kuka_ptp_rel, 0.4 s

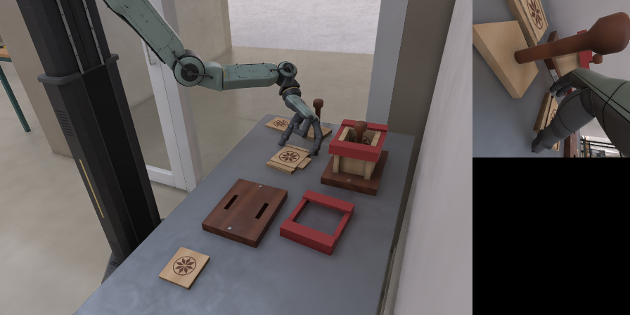R joints -40 23 61 -54 -88 48, 580 182 24, -11 -61 -79, 96 -26 7, 109, tips 19 -8 149, 31 120 150, 8 120 150, -13 48 79. Torso joints 751. Base. Camera 878 -772 635, -41 73 -54, 89 44 -9

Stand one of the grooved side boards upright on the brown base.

PTP_REL {A1 0.05, A2 0.32, A3 -1.47, A4 -0.02, A5 0.69, A6 0.87}
GRIP(84.9)
SET_thumb({thumb_x -0.2, thumb_y 12.7, thumb_z -0.2})
SET_index({index_x 0.0, index_y -14.5, index_z 0.2})
SET_middle({middle_x 0.0, middle_y -13.3, middle_z 0.0})
